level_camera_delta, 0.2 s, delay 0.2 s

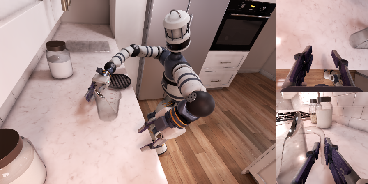R -184 488 558, -28 25 -93, -95 5 30, 13. L 73 437 308, -50 86 11, -34 -31 89, 52. Camera 572, 7 61 79, 99 -11 0

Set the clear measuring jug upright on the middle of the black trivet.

R500493500500500500487 L500500500
